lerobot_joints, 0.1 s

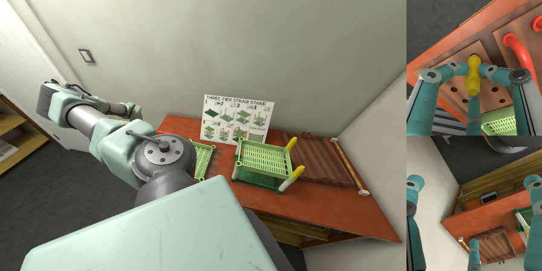R joints 92 36 -78 115 -127 126 126, 430 -139 321, 0 0 -100, 0 100 0, 142, tips 0 -82 147, 71 41 147, -71 41 147. L joints 83 130 -126 86 -95 57 -12, -54 695 80, 0 0 -100, 61 79 0, 16, tips 0 15 145, 14 -8 145, -14 -8 145. Torso joints 442. Base. Head 67 46. Camera 54 78 699, 27 65 -72, 92 -38 0
{"right_j1.pos": 91.9, "right_j2.pos": 35.6, "right_j3.pos": -78.4, "right_j4.pos": 115.4, "right_j5.pos": -127.3, "right_j6.pos": 125.5, "right_j7.pos": 126.4, "right_grip.pos": 100, "right_thumb_x.pos": 0.0, "right_thumb_y.pos": -81.8, "right_thumb_z.pos": 146.7, "right_index_x.pos": 70.7, "right_index_y.pos": 40.8, "right_index_z.pos": 146.7, "right_middle_x.pos": -70.7, "right_middle_y.pos": 40.8, "right_middle_z.pos": 146.7, "left_j1.pos": 82.8, "left_j2.pos": 129.5, "left_j3.pos": -126.2, "left_j4.pos": 85.9, "left_j5.pos": -95.5, "left_j6.pos": 57.1, "left_j7.pos": -11.5, "left_grip.pos": 11, "left_thumb_x.pos": 0.0, "left_thumb_y.pos": 15.3, "left_thumb_z.pos": 144.8, "left_index_x.pos": 13.9, "left_index_y.pos": -8.3, "left_index_z.pos": 145.3, "left_middle_x.pos": -13.9, "left_middle_y.pos": -8.3, "left_middle_z.pos": 145.0, "t1.pos": 441.6, "forward.pos": 0.0, "left.pos": 0.0, "turn_left.pos": 0.0, "pan.pos": 67.5, "tilt.pos": 45.5}

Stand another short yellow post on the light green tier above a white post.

{"right_j1.pos": 91.9, "right_j2.pos": 35.6, "right_j3.pos": -78.4, "right_j4.pos": 115.3, "right_j5.pos": -127.3, "right_j6.pos": 125.5, "right_j7.pos": 126.4, "right_grip.pos": 100, "right_thumb_x.pos": 0.0, "right_thumb_y.pos": -81.8, "right_thumb_z.pos": 146.7, "right_index_x.pos": 70.7, "right_index_y.pos": 40.8, "right_index_z.pos": 146.8, "right_middle_x.pos": -70.7, "right_middle_y.pos": 40.8, "right_middle_z.pos": 146.8, "left_j1.pos": 74.9, "left_j2.pos": 131.2, "left_j3.pos": -117.2, "left_j4.pos": 92.4, "left_j5.pos": -95.4, "left_j6.pos": 60.2, "left_j7.pos": -8.7, "left_grip.pos": 17, "left_thumb_x.pos": 0.0, "left_thumb_y.pos": -13.4, "left_thumb_z.pos": 125.6, "left_index_x.pos": -21.1, "left_index_y.pos": 12.7, "left_index_z.pos": 114.3, "left_middle_x.pos": 20.3, "left_middle_y.pos": 11.6, "left_middle_z.pos": 115.4, "t1.pos": 441.6, "forward.pos": 0.0, "left.pos": 0.0, "turn_left.pos": 0.0, "pan.pos": 67.3, "tilt.pos": 45.5}
